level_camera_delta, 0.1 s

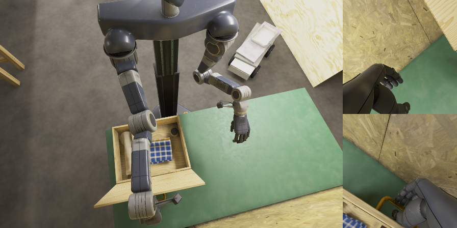R -69 817 -37, -10 89 45, 19 46 -87, 16, tips 15 31 124, 21 62 125, 4 63 126, -12 63 121, -28 65 110. L 328 948 277, 2 98 -18, -11 18 98, 45, tips 14 -17 125, 21 -77 126, 4 -78 125, -13 -78 122, -28 -80 109. Base. Camera 2060, 0 92 39, 100 0 0

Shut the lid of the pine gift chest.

R500500500500500500494t500505500i500495500m500494500r500496500l500494500 L500500500500500500501t500500500m500500500r500500500l500500500 B500500500
